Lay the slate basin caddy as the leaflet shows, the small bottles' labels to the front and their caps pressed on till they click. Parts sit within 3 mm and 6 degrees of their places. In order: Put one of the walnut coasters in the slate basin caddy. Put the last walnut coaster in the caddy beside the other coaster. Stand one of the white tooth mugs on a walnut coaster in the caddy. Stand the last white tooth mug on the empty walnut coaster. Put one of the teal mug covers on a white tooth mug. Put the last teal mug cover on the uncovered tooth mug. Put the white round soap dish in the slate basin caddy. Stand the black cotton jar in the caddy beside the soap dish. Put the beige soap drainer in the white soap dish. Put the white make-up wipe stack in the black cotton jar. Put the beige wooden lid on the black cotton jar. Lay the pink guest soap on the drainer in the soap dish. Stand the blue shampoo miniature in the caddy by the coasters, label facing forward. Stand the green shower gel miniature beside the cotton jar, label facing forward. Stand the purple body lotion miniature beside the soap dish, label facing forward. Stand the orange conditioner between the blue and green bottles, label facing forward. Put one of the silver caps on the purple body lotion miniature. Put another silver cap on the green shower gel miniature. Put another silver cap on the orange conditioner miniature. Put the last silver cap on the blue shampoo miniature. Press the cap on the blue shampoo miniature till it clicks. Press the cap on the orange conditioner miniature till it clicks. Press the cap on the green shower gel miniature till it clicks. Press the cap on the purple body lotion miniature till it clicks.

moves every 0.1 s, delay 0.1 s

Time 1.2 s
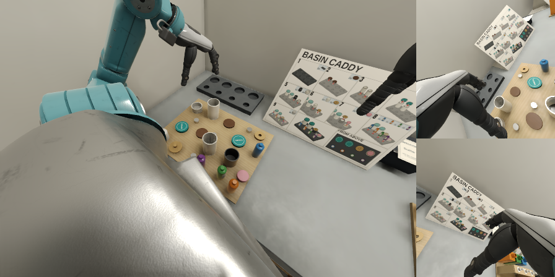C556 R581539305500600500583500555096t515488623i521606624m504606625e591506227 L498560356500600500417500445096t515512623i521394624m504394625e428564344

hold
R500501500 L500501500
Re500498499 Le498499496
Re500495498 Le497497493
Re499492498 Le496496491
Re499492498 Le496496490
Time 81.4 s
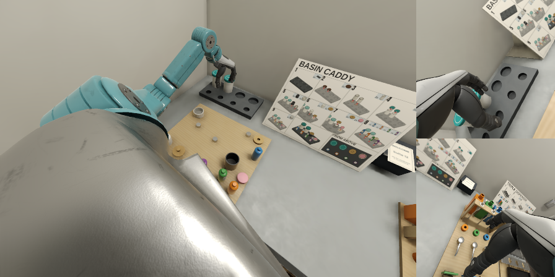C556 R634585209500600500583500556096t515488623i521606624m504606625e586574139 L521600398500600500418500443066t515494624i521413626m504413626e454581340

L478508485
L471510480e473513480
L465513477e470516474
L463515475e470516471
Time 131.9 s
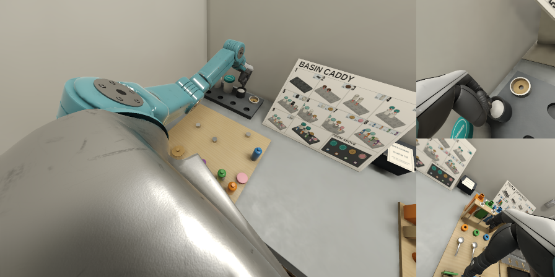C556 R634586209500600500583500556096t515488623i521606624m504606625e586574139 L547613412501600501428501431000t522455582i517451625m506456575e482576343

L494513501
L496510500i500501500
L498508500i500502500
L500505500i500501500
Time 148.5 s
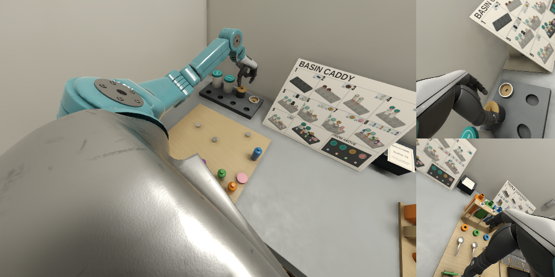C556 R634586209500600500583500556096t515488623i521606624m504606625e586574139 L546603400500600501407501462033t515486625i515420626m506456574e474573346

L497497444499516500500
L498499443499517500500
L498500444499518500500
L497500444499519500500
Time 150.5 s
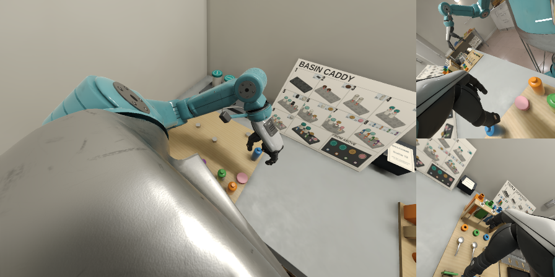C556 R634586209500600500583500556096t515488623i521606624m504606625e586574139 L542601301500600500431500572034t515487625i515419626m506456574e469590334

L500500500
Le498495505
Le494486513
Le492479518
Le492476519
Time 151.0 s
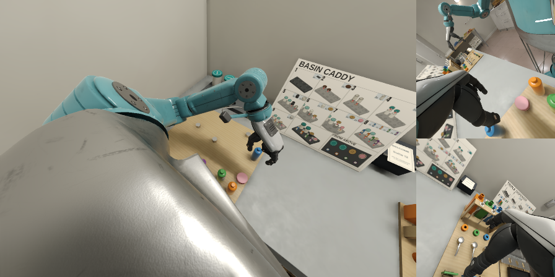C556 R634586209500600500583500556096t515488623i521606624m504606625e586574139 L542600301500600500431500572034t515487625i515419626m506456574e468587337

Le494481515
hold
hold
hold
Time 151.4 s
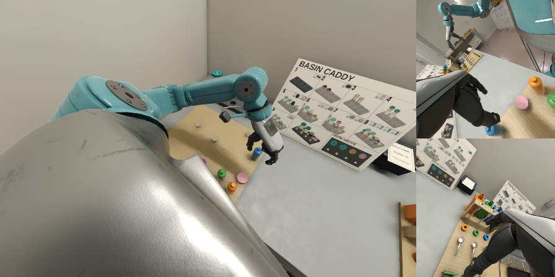C556 R634585209500600500583500556096t515488623i521606624m504606625e586574139 L542600301500600500431500572034t515487625i515419626m506456574e465580343

L497506496
L494513492
L489522488
L486530485
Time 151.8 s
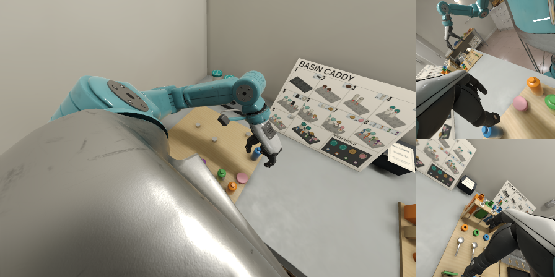C556 R634585209500600500583500556096t515488623i521606624m504606625e586574139 L541602300500600500431500572034t515487625i515419626m506456574e464581342

L486534485
L489534487
L493528492
L497520497
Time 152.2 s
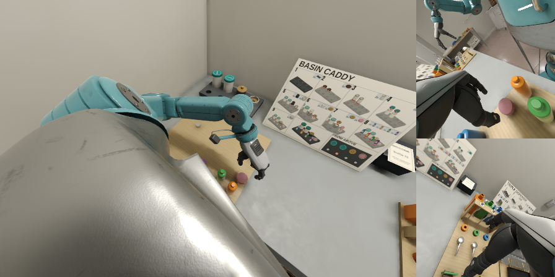C556 R634585209500600500583500556096t515488623i521606624m504606625e586574139 L535616293500600500431500572034t515487625i515419626m506456574e456585338

L499510499
hold
hold
hold
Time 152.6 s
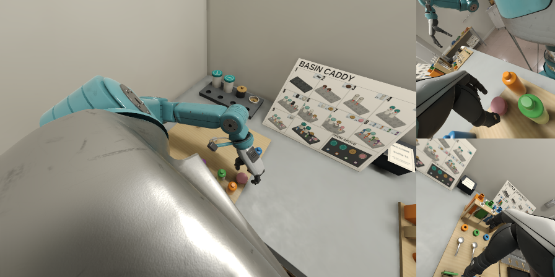C556 R634585209500600500583500556096t515488623i521606624m504606625e586574139 L534622292500600500431500572034t515487625i515419626m506456574e454586336

L498506499
L495513498500501500500t500495500i500503500
L495516499t500493500i500505500
L498515500
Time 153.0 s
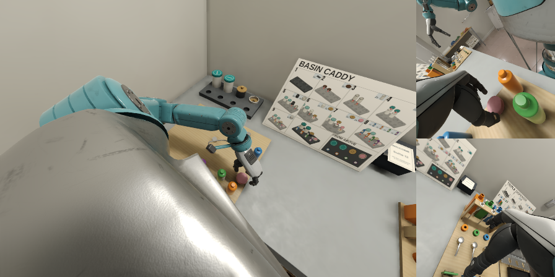C556 R634585209500600500583500556096t515488623i521606624m504606625e586574139 L533624292500600500431500572034t515486625i515419626m506456574e453586336

L500510500t500495500i500505500
Lt500496500i500506500
Lt500496500i500506500
Lt500495500i500506500
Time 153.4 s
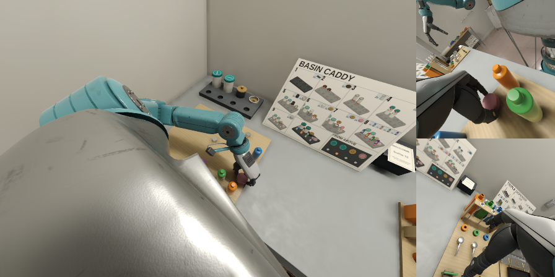C556 R634585209500600500583500556096t515488623i521606624m504606625e586574139 L533628292500600500431500573023t515479625i515426626m506456574e451587335

Lt500496499i500504499
Lt500492498i500507498m500500497
Li501508498
Lt501491498i501509498m500500497
Lm500500497
Lm500500497
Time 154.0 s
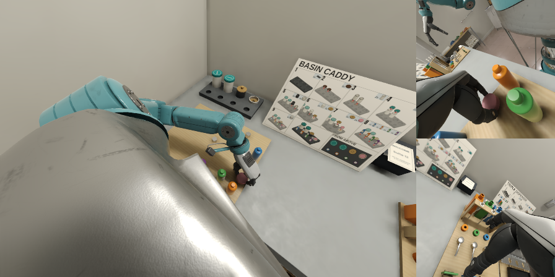C556 R634585209500600500583500556096t515488623i521606624m504606625e586574139 L533628292500600500431500573021t515478624i515428625m507456571e451587335

L500499500m500500497
L500491500
L500480501m500500497
L501471506500499500500
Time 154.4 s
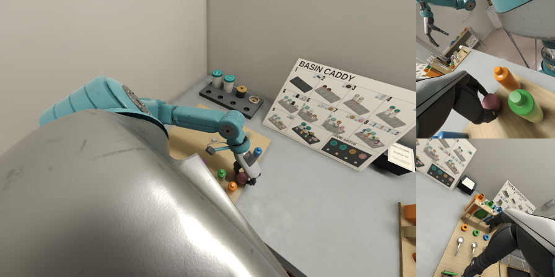C556 R634585209500600500583500556096t515488623i521606624m504606625e586574139 L533626292500600500431500573021t515478624i515428625m507456568e452587335

L503466513500498500500
L507467523500491500500m500500497
L510472532500484500500
L512478541500482500500
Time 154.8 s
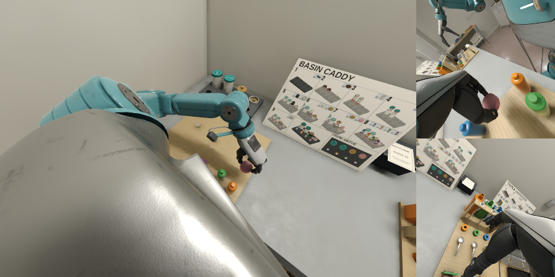C556 R634585209500600500583500556096t515488623i521606624m504606625e586574139 L534614297500600500427500569021t515478624i515428625m507456565e453582340

L513482548500482500500t500491499m500499499
L515485552500482500500
L515488553501481500500
L515491553501481500500
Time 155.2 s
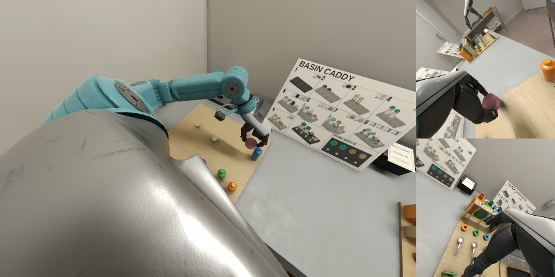C556 R634585209500600500583500556096t515488623i521606624m504606625e586574139 L541605319500600500410500544021t515478625i515428625m507455563e452576344

L515493553501481500500
L515495553500480500500
L515497553500480500500
L515500553501480500500
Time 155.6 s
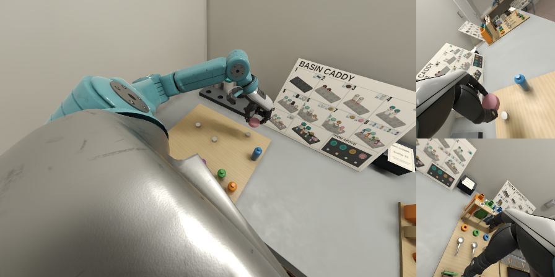C556 R634585209500600500583500556096t515488623i521606624m504606625e586574139 L547602342500600499401500516021t515478625i515428625m507455563e454573345

L515503552501480500500
L515506552501480499500
L515508552501481499500
L515510552501482500500
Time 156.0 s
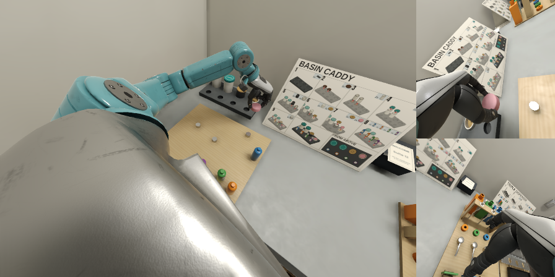C556 R634585209500600500583500556096t515488623i521606624m504606625e586574139 L553604364500600499401500487021t515478625i515428625m507455563e461573346

L515512552501482500500
L515514552501483500500
L515516551501484500500
L514518544502483500500
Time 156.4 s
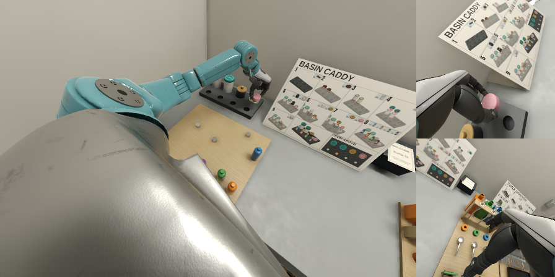C556 R634585209500600500583500556096t515488623i521606624m504606625e586574139 L559609387500600499407500463021t515478625i515428625m507455563e472573346

L511520536502482500500
L507521522501488500500
L504519510501495500500
L502512503
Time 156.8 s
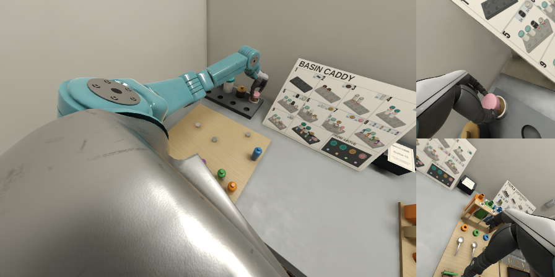C556 R634585209500600500583500556096t515488623i521606624m504606625e586574139 L563617399500600499417500445021t515478625i515428625m507455563e484572345

hold
L500501500501500500500
hold
hold
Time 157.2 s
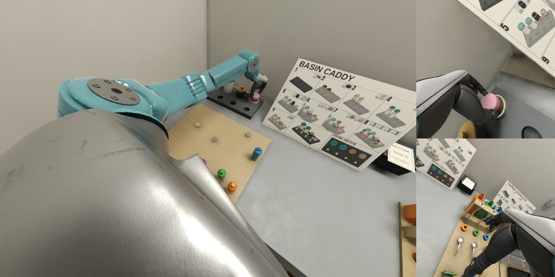C556 R634585209500600500583500556096t515488623i521606624m504606625e586574139 L563619400500600501417500444021t515478625i515428625m507455563e486572344

L500501500
L499503500
L499504500
L500504500
L500504500
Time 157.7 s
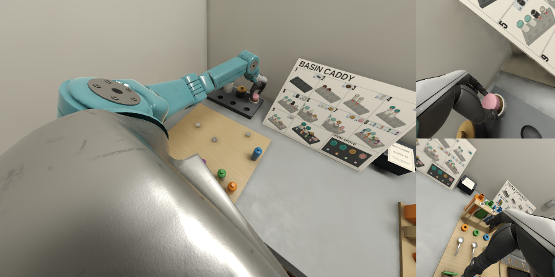C556 R634585209500600500583500556096t515488623i521606624m504606625e586574139 L563620400500600501417500444021t515478625i515428625m507455563e485573344

L500505500
L500504500t502491498
L501504500
hold
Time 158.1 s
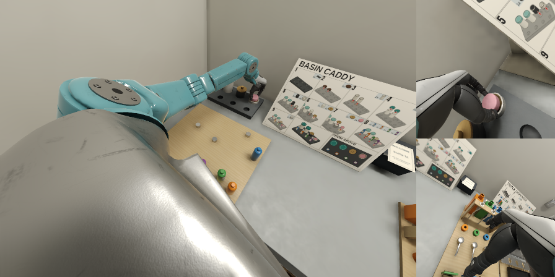C556 R634585209500600500583500556096t515488623i521606624m504606625e586574139 L563622400500600501417500444021t515478625i515428625m507455563e486573343

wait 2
Lt500495499i500504499
Lt499500500i500501500
Lt500501500i500499500
Lt500502500i500499500
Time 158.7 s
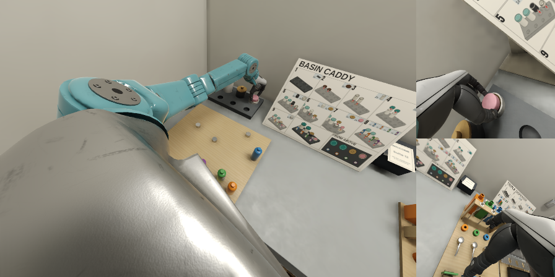C556 R634585209500600500583500556096t515488623i521606624m504606625e586574139 L563623400500600501417500444022t516479624i515427625m507455563e486574343

Lt500502500i500498500
Lt500503500i500497500
Lt500506500i500495500m500501504
Lm500502507
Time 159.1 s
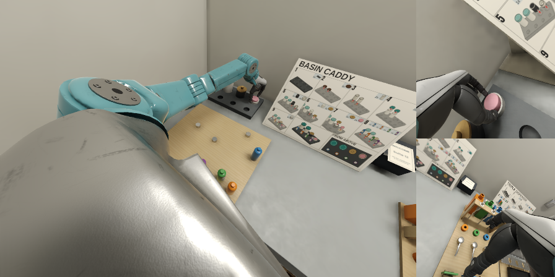C556 R634585209500600500583500556096t515488623i521606624m504606625e586574139 L563622400500600501417500444026t515481624i515425625m507455563e486574343

Li500497500m500502508
Lm500500506
Lm500499505
L500499500
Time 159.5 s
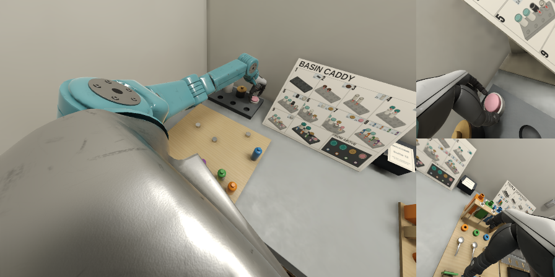C556 R634585209500600500583500556096t515488623i521606624m504606625e586574139 L563622400500600501417500444032t515486624i515421625m507457571e486574343

hold
hold
L500497500
L500493500
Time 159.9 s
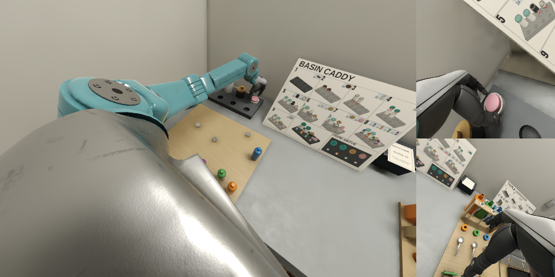C556 R634585209500600500583500556096t515488623i521606624m504606625e586574139 L563622400500600501417500444032t515486624i515421625m507456574e486573343

L500490500
L500490500
L500492500
hold
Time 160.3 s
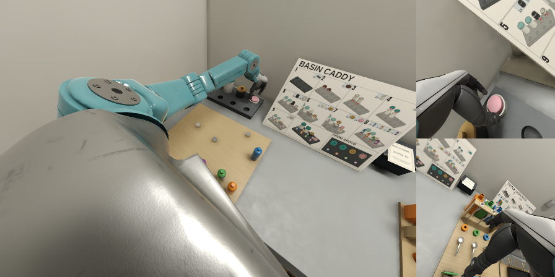C556 R634585209500600500583500556096t515488623i521606624m504606625e586574139 L563619400500600501417500444032t515486624i515421625m507456574e485573344

hold
hold
Lt504498500i500496500m500500502
Lt530482498i501481498m499501515
Lt550460486i505458490m497472545
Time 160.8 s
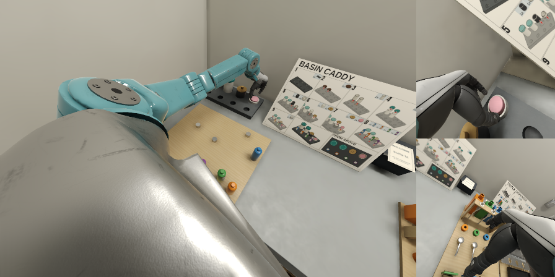C556 R634585209500600500583500556096t515488623i521606624m504606625e586574139 L563618400500600501417500444033t516486624i515420625m507456574e485572344

Lt549439468i508447478m497419544
Lt521431456i508459477m499398516
Lt489442460i508477482m501420488
Lt482466476i505490491m501463481
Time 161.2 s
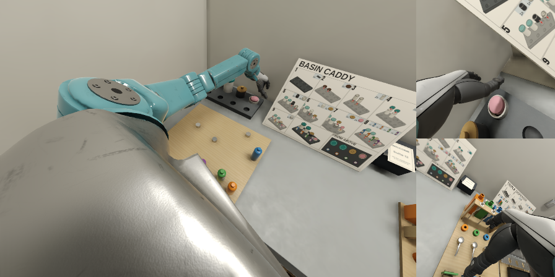C556 R634585209500600500583500556096t515488623i521606624m504606625e586574139 L563618400500600501417500444036t574430597i522368608m503388626e485572344

Lt492490492i501499500m500487491
Lt498505504i494522518m499509504
Lt496521512i491555529m499557506
Lt484534513i492580522m501588476
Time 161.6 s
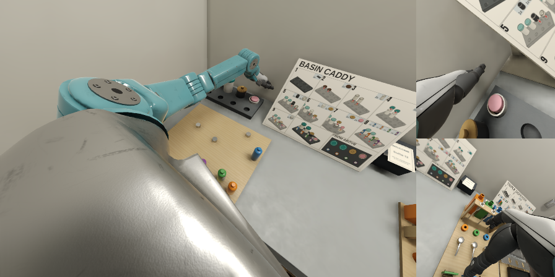C556 R634585209500600500583499556096t515488623i521606624m504606625e586574139 L563618400500600500417500444019t559399576i524363605m504365617e485573344

Lt472544504i497571508m502577454
Lt470538496m503538453
Lt479525493m501508476
Lt488513495i500505499m500501492
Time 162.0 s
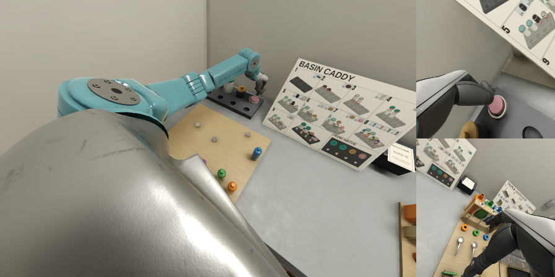C556 R634585209500600500583500556096t515488623i521606624m504606625e586574139 L563618400500600501417500444000t534441586i517445626m506455582e485572344

Lt494505497i500503499m500500497
L499502500499500500500t497502498i500503499
L498507501i500502499
L499510501t499501499
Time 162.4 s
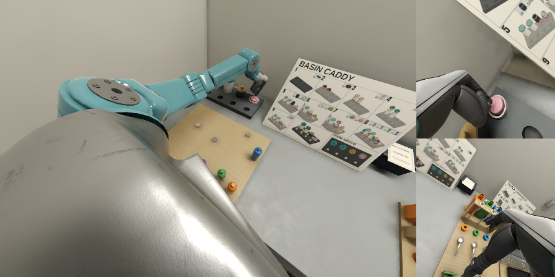C556 R634585209500600500583500556096t515488623i521606624m504606625e586574139 L563618400500600500417500444000t522455582i517451625m506456574e485572344

L499509501
L500506500t500500499
L500504500i500498501
L500503500i500498501
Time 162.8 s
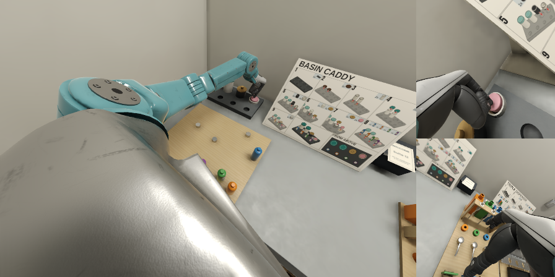C556 R634585209500600500583500556096t515488623i521606624m504606625e586574139 L563621400500600500417500444000t521457581i518455624m506456574e486573344

hold
Li499497501
hold
L499502500
L498502500i499497501
L498502500
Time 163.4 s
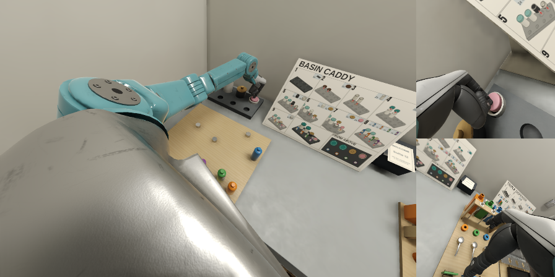C556 R634585209500600500583500556096t515488623i521606624m504606625e586574139 L563622400500600500417500444000t521456580i517453624m506456574e486573344

L498502500i499497501
L497502500
hold
hold
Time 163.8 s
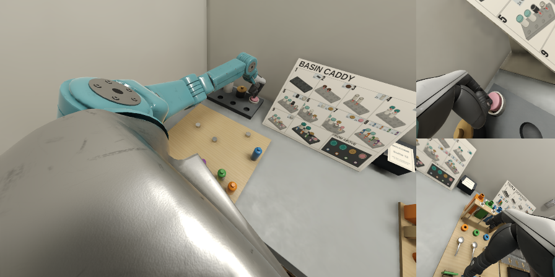C556 R634585209500600500583500556096t515488623i521606624m504606625e586574139 L562622400500600500417500444000t521456580i517452625m506456574e485574344

hold
L499500500
L499495500
L499491501
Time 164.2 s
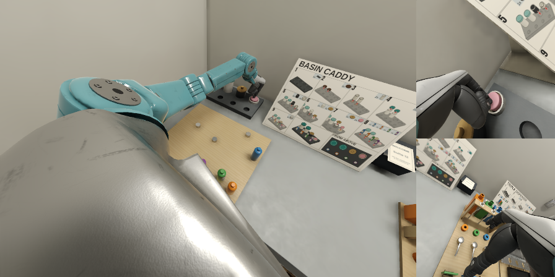C556 R634585209500600500583500556096t515488623i521606624m504606625e586574139 L562622400500600500417500444000t521456580i517451625m506456574e485574344

L499489501i500501500
L500492500
Li500502500
hold
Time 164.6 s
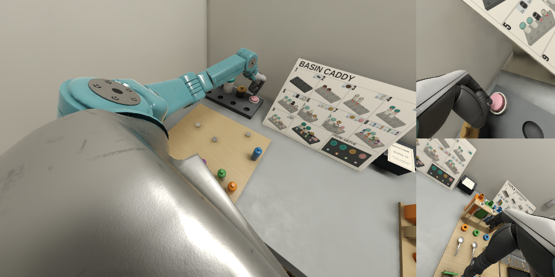C556 R634585209500600500583500556096t515488623i521606624m504606625e586574139 L561618400500600500417500444000t521456580i517451625m506456574e484573344

hold
L501505500
L503509500
L503510500
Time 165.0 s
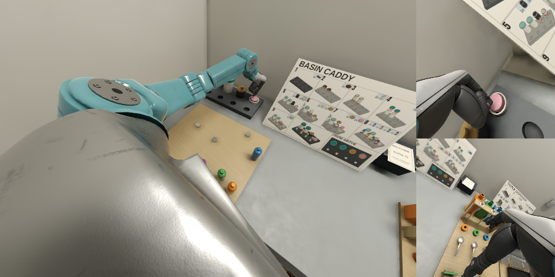C556 R634585209500600500583500556096t515488623i521606624m504606625e586574139 L562619400500600500417500444000t521456580i517453624m506456574e484573344

L501507501
L500505501
L500504500
hold
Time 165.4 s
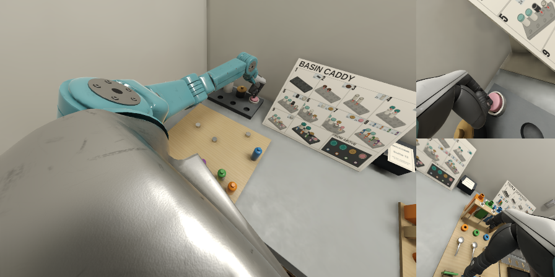C556 R634585209500600500583500556096t515488623i521606624m504606625e586574139 L563622401500600500417500444000t521456580i517454624m506456574e486573344

L500502499
Li500498501
L499502499i500497501
L498502499
Li499497501
L498503500
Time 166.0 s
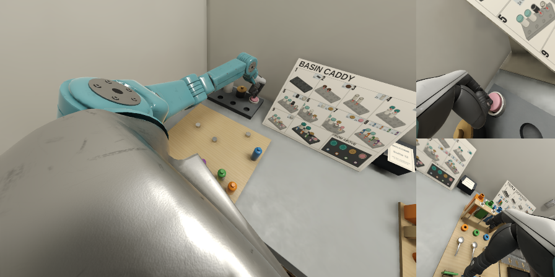C556 R634585209500600500583500556096t515488623i521606624m504606625e586574139 L562622400500600500417500444000t521456580i518453624m506456574e485574344

L498503500
hold
L498502500
L498498500
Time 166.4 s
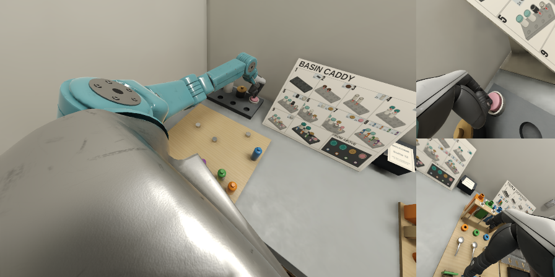C556 R634585209500600500583500556096t515488623i521606624m504606625e586574139 L562622400500600500417500444000t521456580i517452625m506456574e485574344

L499493500
L500489500
L500489500i500501500
hold
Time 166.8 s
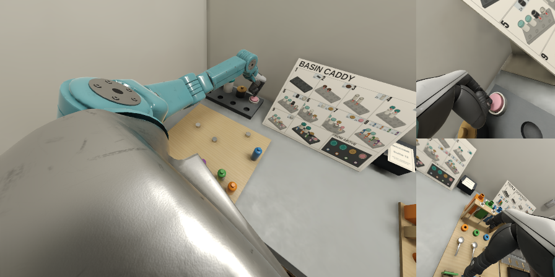C556 R634585209500600500583500556096t515488623i521606624m504606625e586574139 L562619400500600500417500444000t521456580i517451625m506456574e484573344

L500498500
hold
hold
L500491500
L499481497
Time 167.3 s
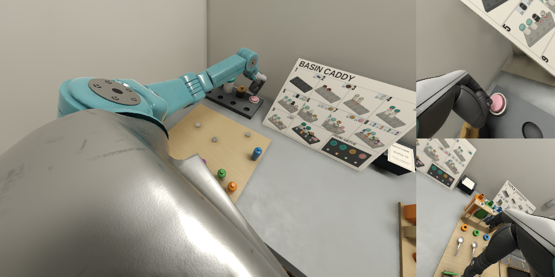C556 R634585209500600500583500556096t515488623i521606624m504606625e586574139 L562618400500600500417500444000t521456580i517452625m506456574e484573344

L497473485500502500500
L494471471500504500500
L491473459499504500500
L490476453499503500500
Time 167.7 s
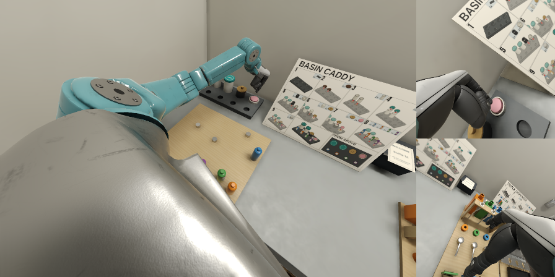C556 R634585209500600500583500556096t515488623i521606624m504606625e586574139 L560606392500600500415500447000t521456580i517452625m506456574e479572346

L490479450499503500500
L489480449499503500500
L489482448499504500500e482498501
L489483448499504500500
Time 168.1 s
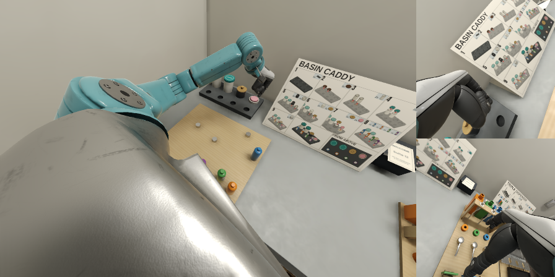C556 R634585209500600500583500556096t515488623i521606624m504606625e586574139 L556597371501600500413501451000t521456580i517452625m506456574e468574346

L490483448499504501500
L490482449499504501500
L490483450500504500500
L491484454500504500500
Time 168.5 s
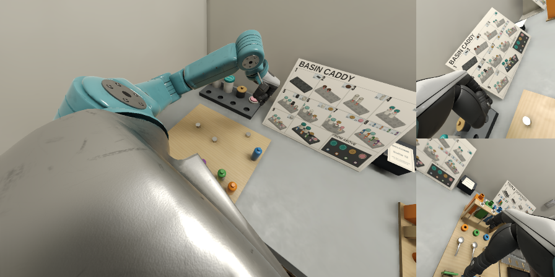C556 R634586209500600500583500556096t515488623i521606624m504606625e586574139 L552591352500600500410500456000t521456580i517452625m506456574e464573346

L493488465499503501500
L496492477499502500500
L498496488499501500500
hold
